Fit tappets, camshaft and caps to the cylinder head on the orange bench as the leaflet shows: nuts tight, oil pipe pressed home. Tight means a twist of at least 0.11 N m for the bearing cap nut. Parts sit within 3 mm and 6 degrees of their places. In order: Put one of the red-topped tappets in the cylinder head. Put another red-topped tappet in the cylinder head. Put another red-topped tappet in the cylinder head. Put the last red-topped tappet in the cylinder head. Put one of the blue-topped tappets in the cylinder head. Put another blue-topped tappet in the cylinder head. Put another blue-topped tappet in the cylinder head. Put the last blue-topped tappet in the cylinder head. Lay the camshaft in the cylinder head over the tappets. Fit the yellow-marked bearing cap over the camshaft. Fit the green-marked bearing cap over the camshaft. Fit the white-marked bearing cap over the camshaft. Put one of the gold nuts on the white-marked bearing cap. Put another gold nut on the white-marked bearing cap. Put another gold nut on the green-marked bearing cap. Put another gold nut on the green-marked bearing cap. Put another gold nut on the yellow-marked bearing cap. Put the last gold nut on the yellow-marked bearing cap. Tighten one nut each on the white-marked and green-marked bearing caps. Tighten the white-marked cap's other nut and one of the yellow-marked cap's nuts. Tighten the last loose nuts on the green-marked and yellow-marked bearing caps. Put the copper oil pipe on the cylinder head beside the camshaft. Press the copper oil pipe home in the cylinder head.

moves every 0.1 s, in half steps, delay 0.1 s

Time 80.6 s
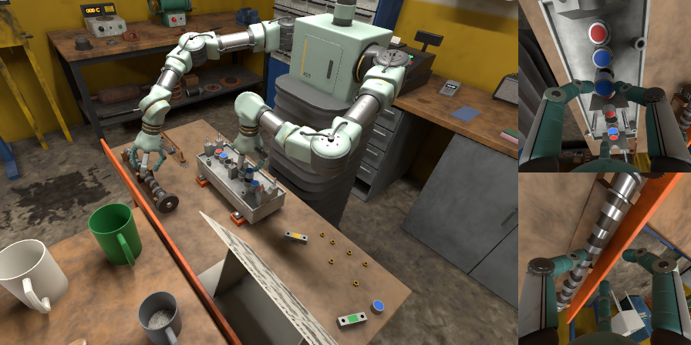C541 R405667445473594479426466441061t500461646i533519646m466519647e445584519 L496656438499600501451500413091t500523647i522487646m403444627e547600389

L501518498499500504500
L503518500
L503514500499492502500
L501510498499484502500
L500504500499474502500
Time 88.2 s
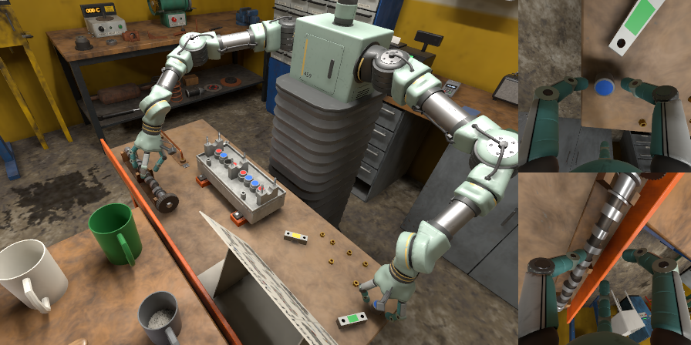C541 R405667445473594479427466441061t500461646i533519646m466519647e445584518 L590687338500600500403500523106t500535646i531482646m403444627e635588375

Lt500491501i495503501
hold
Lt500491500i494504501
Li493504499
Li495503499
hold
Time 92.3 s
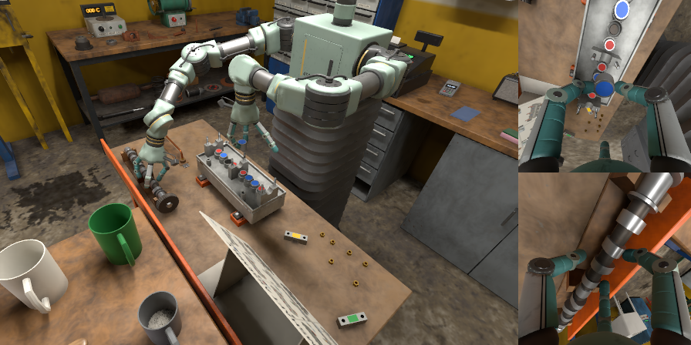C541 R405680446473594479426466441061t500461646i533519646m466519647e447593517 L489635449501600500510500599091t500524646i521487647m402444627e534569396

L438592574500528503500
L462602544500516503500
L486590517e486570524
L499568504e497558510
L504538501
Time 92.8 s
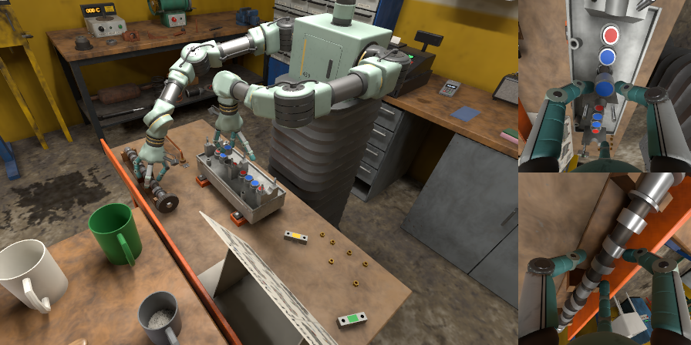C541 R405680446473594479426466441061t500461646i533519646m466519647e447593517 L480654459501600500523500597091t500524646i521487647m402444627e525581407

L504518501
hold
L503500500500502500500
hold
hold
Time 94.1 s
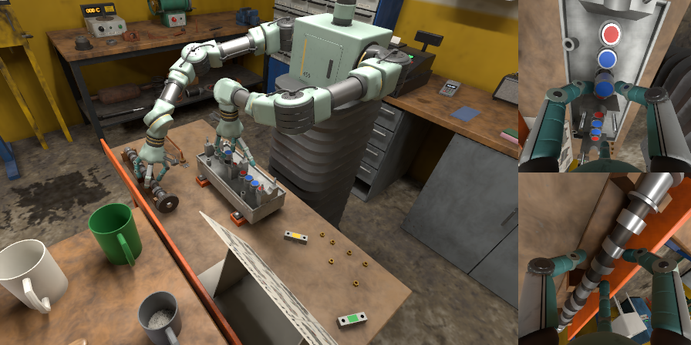C541 R405680446473594479426466441061t500461646i533519646m466519647e447593517 L480656459500600500523500597091t500524646i521487647m402444627e526584407

L504506498
L504514498499498502500
L504520498
L503518500499500502500
L503512500500508500500
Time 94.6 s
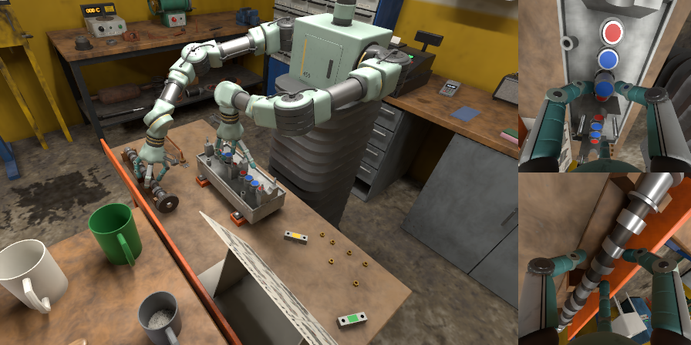C541 R405680446473594479426466441061t500461646i533519646m466519647e447593517 L480660458500600499523501597091t500524646i521487647m402444627e526586407

L503506500500516500500
L501504498500526500500
L501502498500532500500
L501502498500534500500
L501502498500534500500
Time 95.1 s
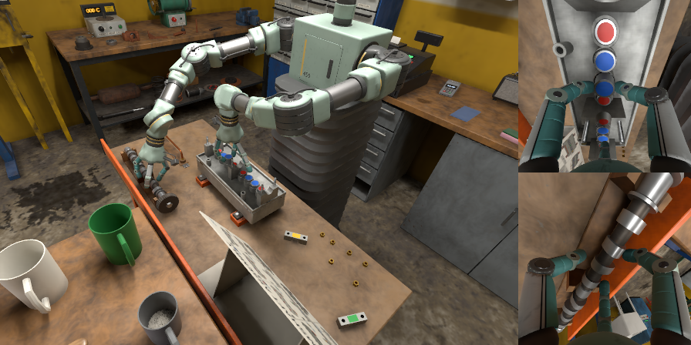C541 R405680446473594479426466441061t500461646i533519646m466519647e447593517 L480661458500600499539501592091t500524646i521487647m402444627e525585408

L501506498500524500500
L504510498
L504512498
L503512500
hold
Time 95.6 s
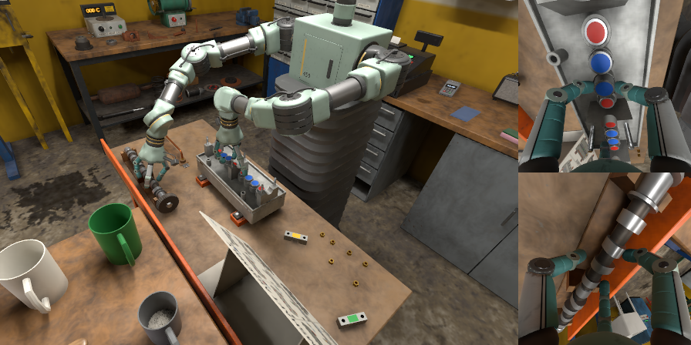C541 R405680446473594479426466441061t500461646i533519646m466519647e447593517 L480664458500600499549501587091t500524646i521487647m402444627e525586408

hold
hold
hold
Lt500509500i505497500
Lt500507499i504497499
Lt500507499
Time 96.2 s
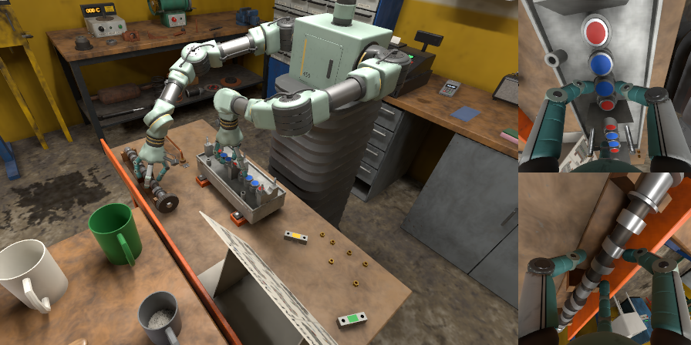C541 R405680446473594479426466441061t500461646i533519646m466519647e447593517 L480664458500600499549501587095t500528646i522486647m402444627e525586408

Lt500507500i506497500
Lt500504501i507497501
hold
Li503499500
hold
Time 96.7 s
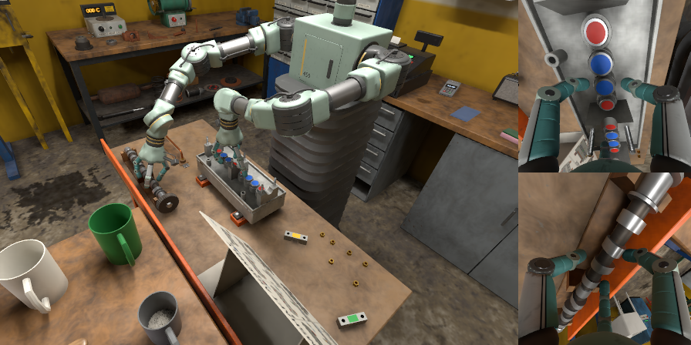C541 R405680446473594479426466441061t500461646i533519646m466519647e447593517 L480664458500600499549501587106t500535646i531482647m402444627e525586408

hold
Rt500504500i496498500m504498500
hold
Rt500504500m504498500
Rt500504500i496498500m504498500
Rt500504500m504498500
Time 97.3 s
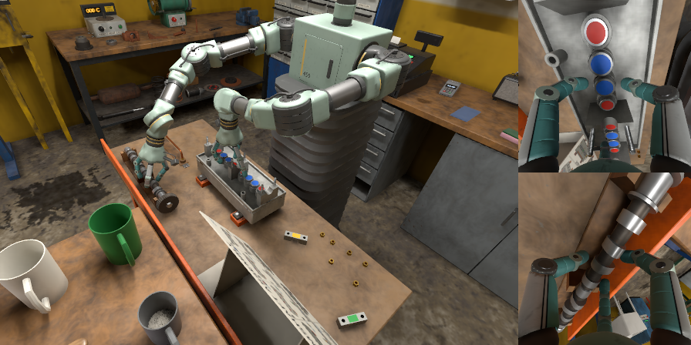C541 R405680446473594479426466441051t500466646i529517646m471517647e447593517 L480664458500600499549501587106t500535646i531482647m402444627e525586408

Rt500504500i497498500m504498500
Rt500504500i497498500m504497500
Rt500504500i497498500m504497500
Rt500504500i497498500m504497500
Rt500504501i497498501m505497500
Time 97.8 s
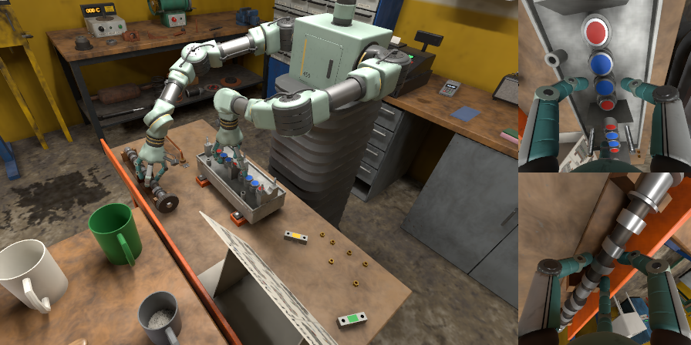C541 R405680446473594479427466441041t500472646i524514646m475514647e447593517 L480664458500600499549501587106t500535646i531482647m402444627e525586408

Rt500499500i497498500
Ri496498501m505496500
Ri496498500m505496499
Ri496498500m505496500
Ri495497500m505496500
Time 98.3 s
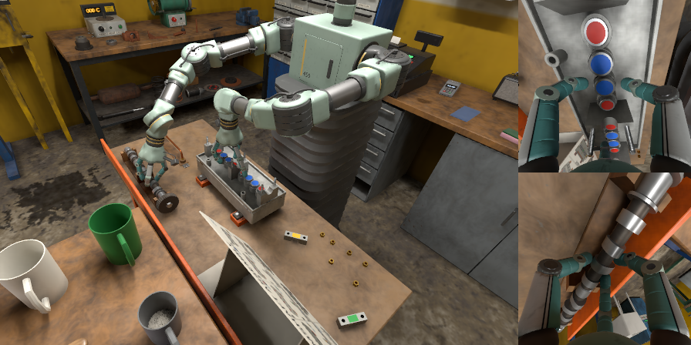C541 R405680446473594479427466441033t500471647i519511647m482512647e447593517 L480664458500600499549501587106t500535646i531482647m402444627e525586408

Ri495497500m504496500 L504498501
Ri495497500m505496499
Ri495496499m506495499
Ri498498499
Rm506495499
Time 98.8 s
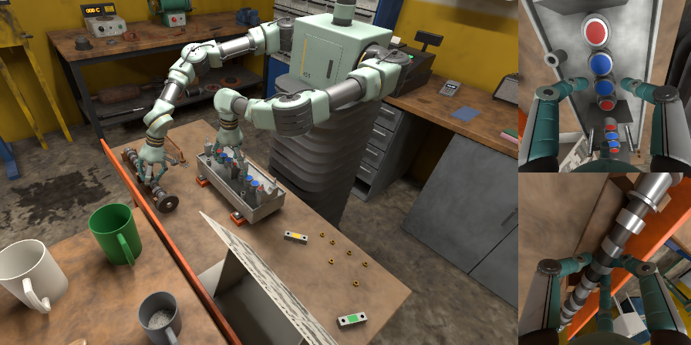C541 R405680445473594479427466441027t500471647i516510648m487509648e447593517 L480664458500600499549501587106t500535646i531482647m402444627e525586408

Rm506495499
Rm504496499
Rt500518493i476486485m523484483
Rt500535480i459476462m539475458
Rt500545468i452472440m546471435
Rt500543469i453473442m545472438
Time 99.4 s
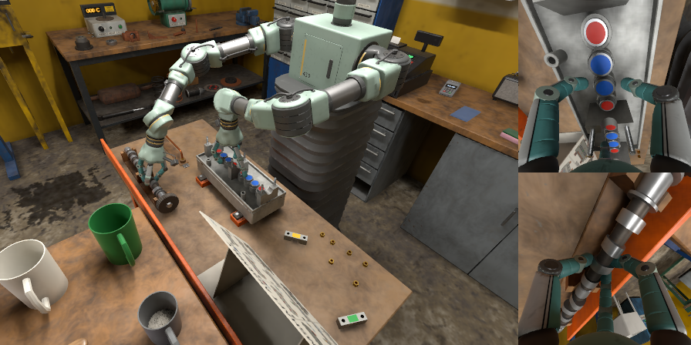C541 R405680445473594479427466441020t500474645i514508646m491508647e447593517 L480664458500600499549501587106t500535646i531482647m402444627e525586408

Ri454473443
Rm544471439
Rt500541471
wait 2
R506486502
R506478502
R504468501
R504458501
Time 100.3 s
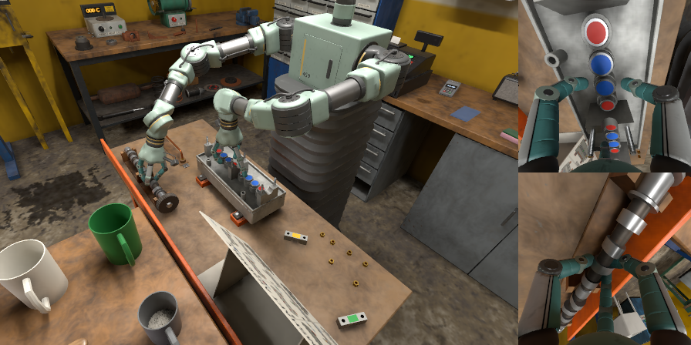C541 R405680446473594479426466441020t500474645i514508646m491508647e447593517 L479665458500600499549501587106t500535646i531482647m402444627e525586408

R504444501
R506430499
R504426498
R507424501
R506440499
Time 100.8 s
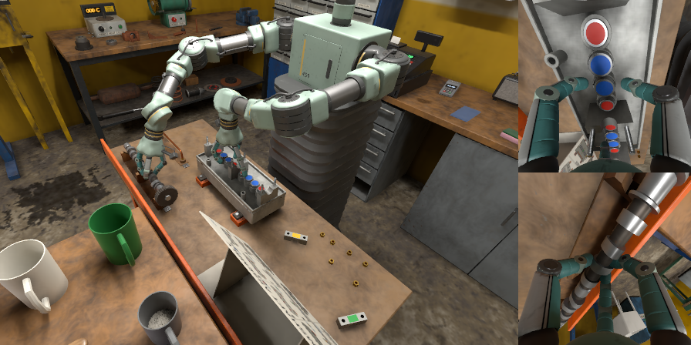C541 R405671446473594478426466442020t500473645i513508646m491507647e445586519 L480664458500600499549501587106t500535646i531482647m402444627e525586408

hold
R506476502500500500500
hold
hold
hold
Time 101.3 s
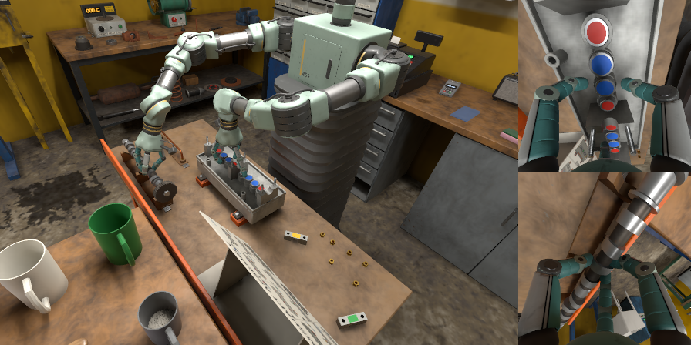C541 R405668446473594478426466442020t500473645i513508646m491507647e445584520 L479664458500600499549501587106t500535646i531482647m402444627e525586408

hold
L506496499
R509482502
hold
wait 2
R507484501 L504474501t500501500m525514518
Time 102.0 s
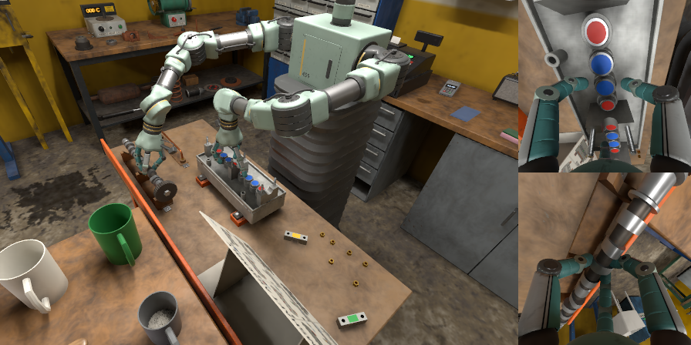C541 R405668446473594478426466442020t500473645i513508646m491507647e445584520 L479664458500600499549501587106t500535646i531482647m402444627e525586408

L507448498m537521520
R507484501 L513412490
L527392476499498502500m520511505e519434467
L550386450500496500500m513507501
L571398424500492500500m511506500
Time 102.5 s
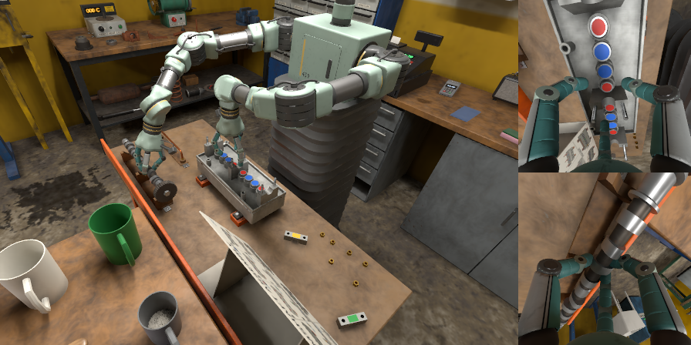C541 R405668445473594478426466442020t500473645i513508646m491507647e445584520 L482648454499600499548501588077t500536646i531482647m441466646e528575403

L590426401500490500500m511506500
L601452387500488500500m511506500
L609478380501488498500m511506500
L611494378501488498500m511506500
L611502381501490498500m510506500e639506417
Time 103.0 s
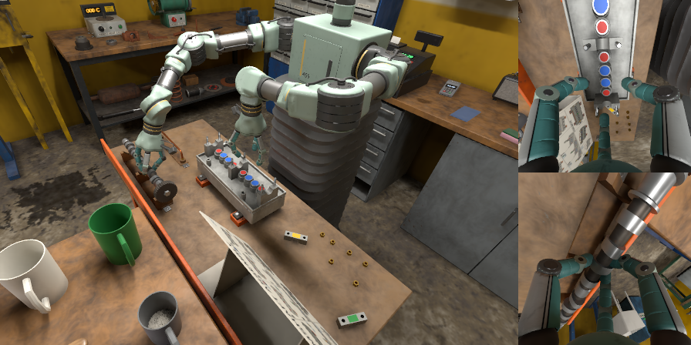C541 R405667445473594478427466442020t500473645i513508646m491507647e445584520 L502638431500600499541501591064t500536646i531482647m458475646e551567382

L611506381500490500500m510506500
L611512381500488500500t500498500i497501499m501501500
L608520382500488500500t500492498i491505497m506504498
L604540386501488498500t500500501i500501500m501501500
L598564394500490497500t500495499i495503498m510506498
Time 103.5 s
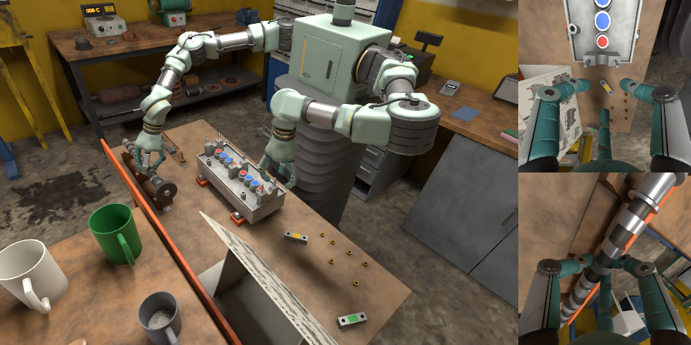C541 R405667445473594478427465442020t500473645i513508646m491507647e445584520 L524642406499600500533500594050t500532646i526485645m467481646e584569369

L583594410498492499500t500504501i505497502m502501501
L565616429498494499500
L545626454
L530624473
L516602490499498502500
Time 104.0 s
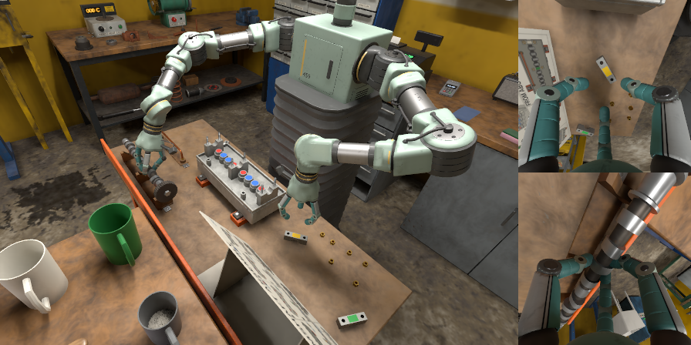C541 R406667445473594478427466442020t500473645i513508646m491507647e445584520 L537666391501600500529499596055t500536646i530482647m469482646e599581368

L508574499
L503540503
L503516503
hold
hold
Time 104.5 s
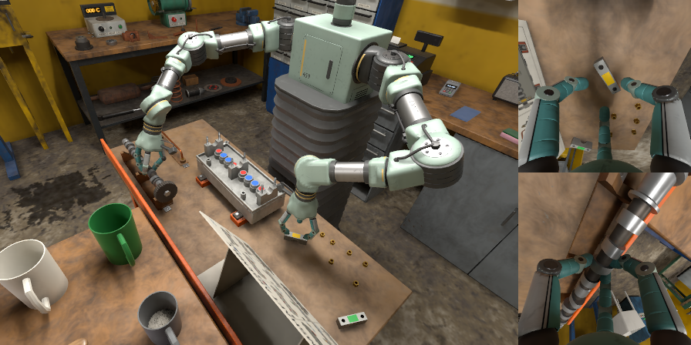C541 R405667445473594478427465442020t500473645i513508646m491507647e445584520 L537676390500600500529500596055t500536646i531482647m469482647e598587368

hold
hold
hold
L502496504
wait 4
L505514504
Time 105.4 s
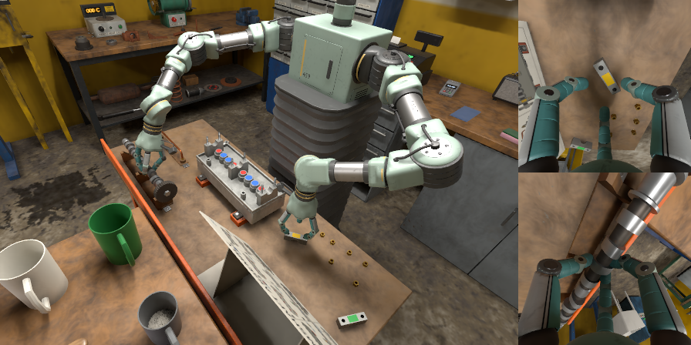C541 R405667445473594478427466442020t500473645i513508646m491507647e445584520 L537676390500600500529500596055t500536646i531482647m469482647e598587368

L506530505500498500500
L506544505
L505546504
L503540503
L503532503
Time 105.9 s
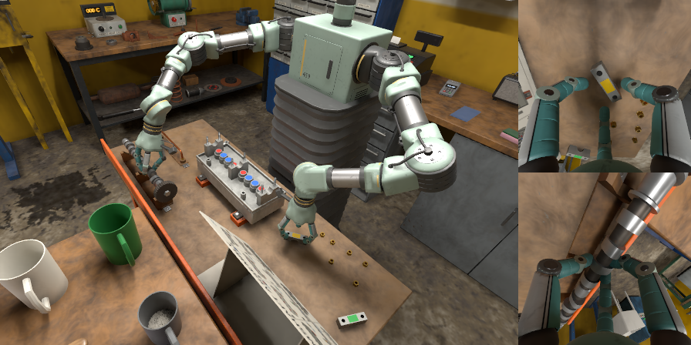C541 R405667445473594478427466442020t500473645i513508646m491507647e445584520 L537684391500600500528500596055t500536646i531482647m469482647e596592369

L503518503
hold
L503500503
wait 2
Lt500493501i495503501m504503501
hold
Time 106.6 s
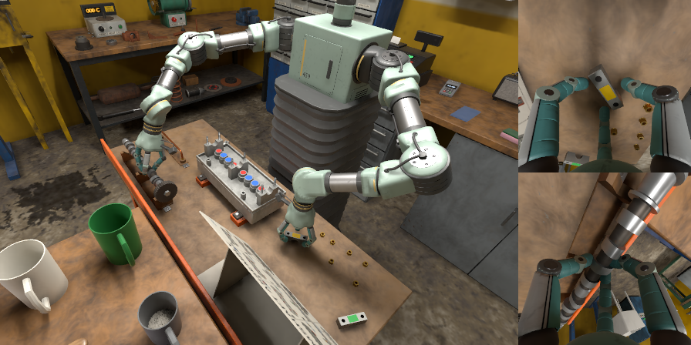C541 R405667445473594478427465442020t500473645i513508646m491507647e445584520 L537687391500600500528500596055t500536647i531482647m469482647e596594370

Lt500492501i495503501
Lt500490500i494504500m505503501
Lt500492499i493504499m506503500
Li493504499m506503500
Li494503499m507504499
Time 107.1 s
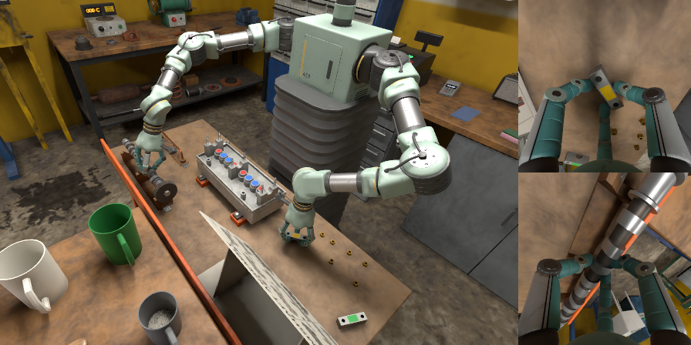C541 R405667445473594478426466442020t500473645i513508646m491507647e445584520 L537687391500600500528500596033t500522647i522487648m476487648e596594370

Lt500498499i493504498m506504499
Lt500497499i493505498m507505498
Lt500496499i493506498m507505498
Lt500495498i495506498m508505497
Lt500493497i497506498m507505497
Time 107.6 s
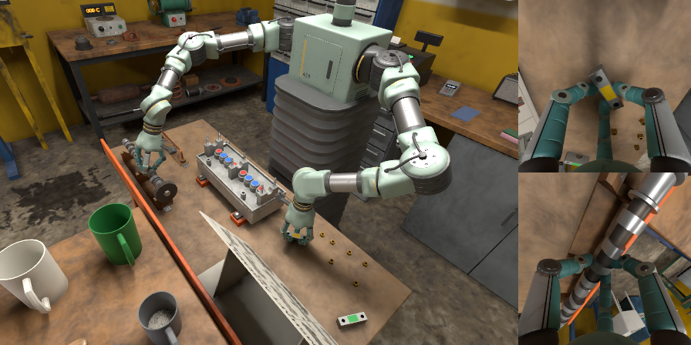C541 R405667445473594478427466442020t500473645i513508646m491507647e445584520 L537687391500600500528500596023t500523647i514491647m484490647e596594370

Lt500491496i500505498m504505497
hold
R519478502 L503484503
R538470500 L503464503
R567456497 L506432499
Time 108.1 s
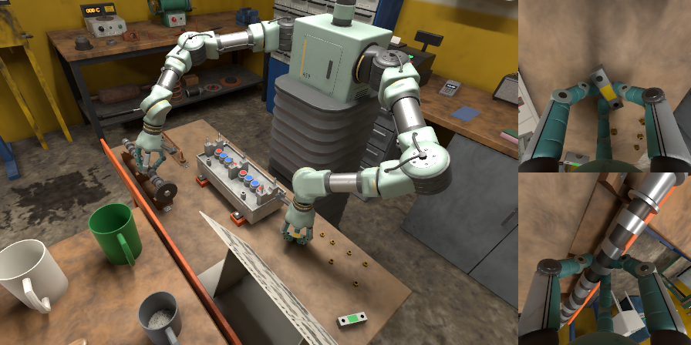C541 R406667445473594478427466442020t500473645i513508646m490507647e444583521 L537686391500600500528500596021t500522647i515491646m487490645e596593369

R592446494 L514402496
R606438493501500498500 L520378491
R613436491 L528362484
R612436492 L531360481
R613438491 L530364478
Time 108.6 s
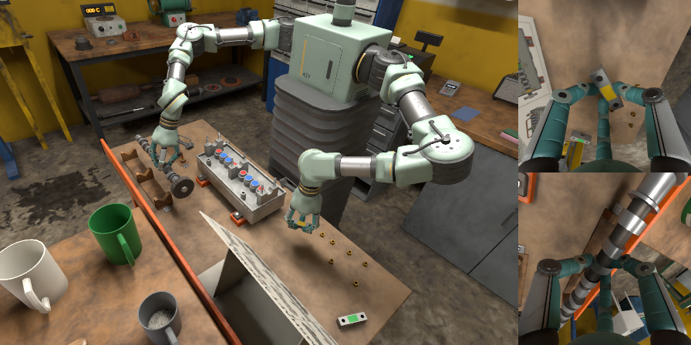C541 R425659443474594478426466441020t500473645i513508646m490507647e444574522 L540665389500600500528500596021t500522647i515491646m487490645e605579368

R610438491 L528384481
R610438491 L524412486
R610438491e512470466 L516444493
R612438492e515474458 L510470498
R612438492e518472455
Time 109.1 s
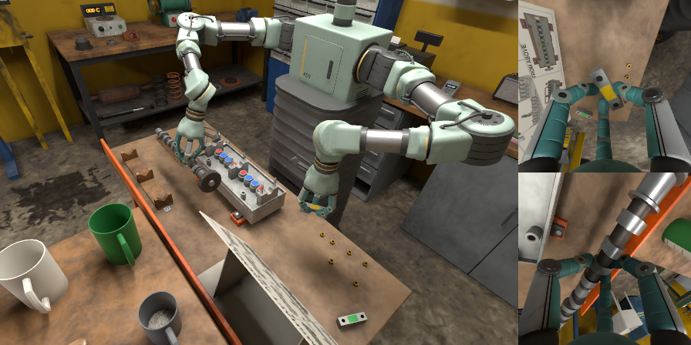C541 R448649441474594478426466441020t500473645i513508646m490507647e446567516 L545645385500600500528500596021t500522647i515491646m487490645e613570368

R609438492e523462449
R609440492e527462444
R610440494e531460443
R612440492501500498500e533464439
R610440494e539466436
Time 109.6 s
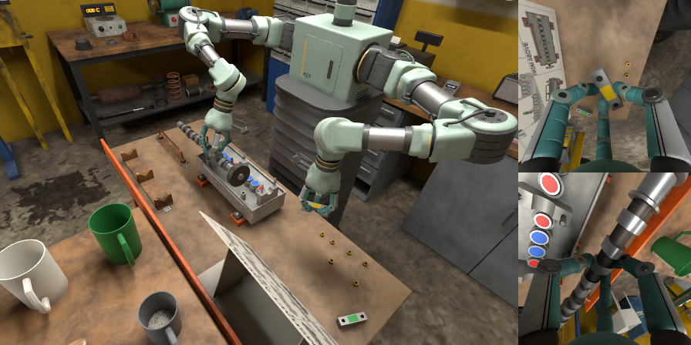C541 R471638438474594478427466441020t500473645i513508646m490507647e451560506 L545644385500600500528500596021t500522647i515491646m487490645e612570368

R612450492e543468434
R613464493e548478428
R601494496e546500430
R575526499e534526442
R543544501e523538459
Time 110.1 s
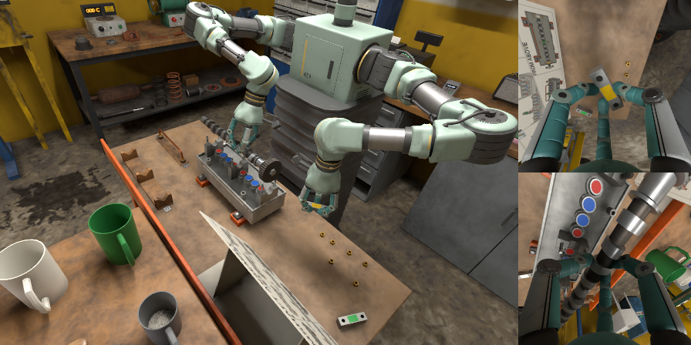C541 R493633435474594479426466441020t500473645i513507646m490507647e459557491 L545644385500600500528500596021t500522647i515491646m487490645e612570368

R520544503e512538476
R506526505e503528490
Re501512496
R502494507e500504500
Re501496498
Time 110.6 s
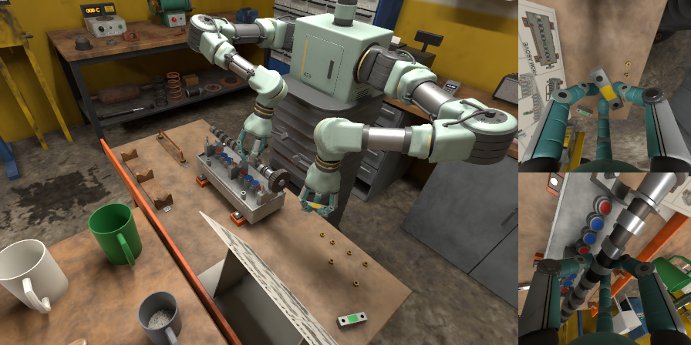C541 R496642435474594479426466441020t500473645i513507646m490507647e460563488 L545644385500600500528500596021t500522647i515491646m487490645e612570368

hold
hold
R502486504
hold
hold
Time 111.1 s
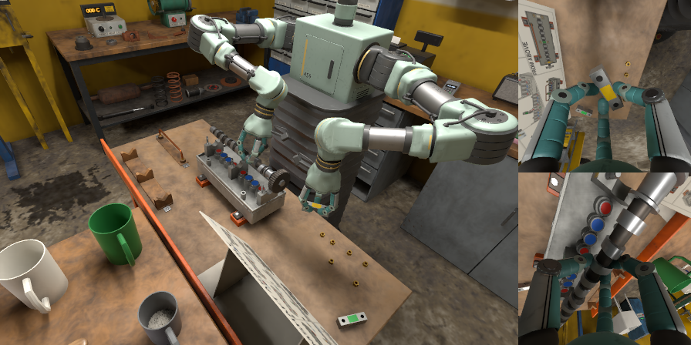C541 R497643435474594479426466441020t500473645i513507646m490507647e460563489 L545644385500600500528500596021t500522647i515491646m487490645e612570368

hold
R502488507
R501490508 L501496506
R498490509
hold
hold
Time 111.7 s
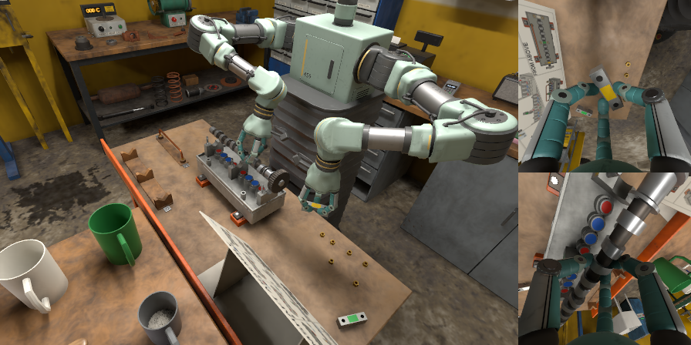C541 R496643435474594479426466441020t500473645i513507646m490507647e460563489 L545644385500600500528500596021t500522647i515491646m487490645e612570368

hold
hold
R503500505
R503512505
R503522505
R503524505
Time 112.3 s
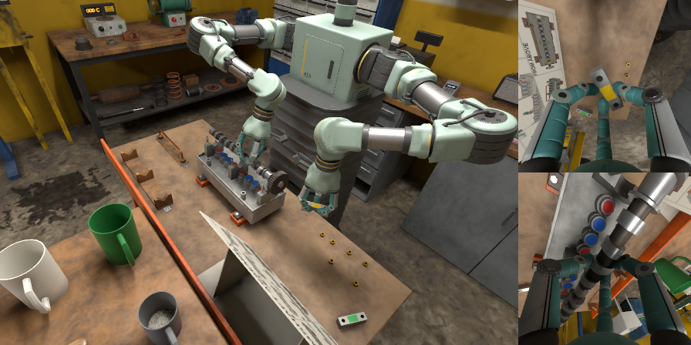C541 R496646436474594479426467441020t500473645i513507646m490507647e460566489 L545644385500600500528500596021t500522647i515491646m487490645e612570368

R502522504
R503522505
R503520505
R503518505
R503516505
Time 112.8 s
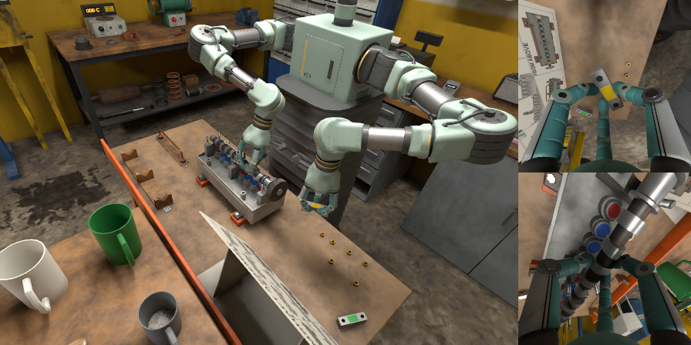C541 R496654436474594479426466441020t500473645i513507646m490507647e460571488 L545644385500600500528500596021t500522647i515491646m487490645e612570368

R502512504
R503510505
R502506504
R503500505501500498500
hold
